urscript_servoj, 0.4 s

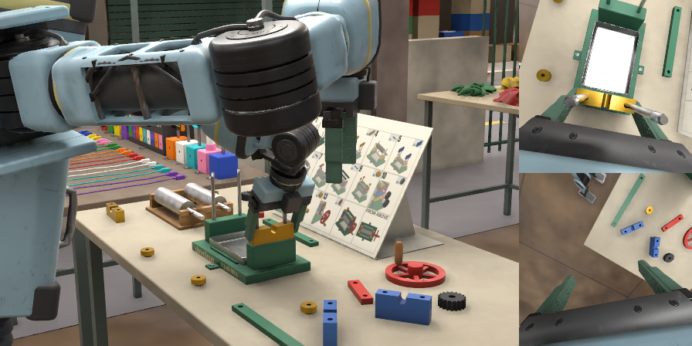R joints 109 68 -85 113 -82 100 -89, 400 -356 317, 0 0 -100, 72 70 0, 110. L joints 91 -6 -106 48 78 -93 -34, 532 55 94, 0 43 -90, 100 -1 -1, 92. Torso joints 502. Base. Camera -203 -1179 544, 48 84 -23, 86 -50 -2
servoj([1.9104, 1.1928, -1.4850, 1.9719, -1.4355, 1.7502, -1.5509]) # right
rq_move(0) # right
servoj([1.5844, -0.1051, -1.8437, 0.8322, 1.3532, -1.6251, -0.5946]) # left
rq_move(42) # left
set_torso([0.502])
set_base([0.000, 0.000, 0.0000])

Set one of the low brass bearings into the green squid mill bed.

servoj([1.5830, -0.1063, -1.8435, 0.8290, 1.3526, -1.6248, -0.5964]) # left
rq_move(10) # left
set_base([0.000, 0.000, 0.0002])
